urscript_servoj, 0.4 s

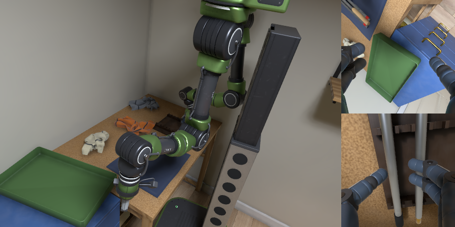R joints 24 -22 98 -9 -110 -15, 225 -296 75, 8 0 -100, 98 -15 8, 28, tips 0 -23 145, 12 22 146, -12 22 146. L joints 73 -3 120 -3 -106 -141, 216 504 303, 25 -44 -86, -29 81 -50, 89, tips 0 53 146, 12 -53 147, -12 -53 147. Torso joints 845. Base. Camera -34 956 939, 25 -81 -52, -92 -37 13
servoj([0.4138, -0.3894, 1.7067, -0.1506, -1.9147, -0.2703]) # right
rq_move(197) # right
set_thumb([0.000, -0.023, 0.145]) # right
set_index([0.012, 0.022, 0.146]) # right
set_middle([-0.012, 0.022, 0.146]) # right
servoj([1.2711, -0.0591, 2.0979, -0.0511, -1.8580, -2.4628]) # left
rq_move(75) # left
set_thumb([0.000, 0.053, 0.146]) # left
set_index([0.012, -0.053, 0.147]) # left
set_middle([-0.012, -0.053, 0.147]) # left
set_torso([0.845])
set_base([0.000, 0.000, 0.0000])

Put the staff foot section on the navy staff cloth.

servoj([0.5575, -0.3301, 1.5683, -0.2526, -1.8425, -0.3940]) # right
rq_move(198) # right
rq_move(74) # left
set_thumb([0.000, 0.054, 0.146]) # left
set_base([0.000, 0.000, 0.0001])
